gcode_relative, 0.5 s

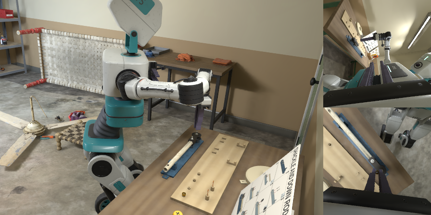R 384 -204 108, -1 0 -100, -7 100 0, 12. L 232 149 239, 5 -100 0, -1 0 100, 24. Base. Camera -31 -1369 701, 18 91 -38, 98 -17 6

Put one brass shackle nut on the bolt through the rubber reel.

T1 G91 G1 X6.7 Y19.3 Z-16.8 A-0.2 B-0.3 C34.6 S0.3
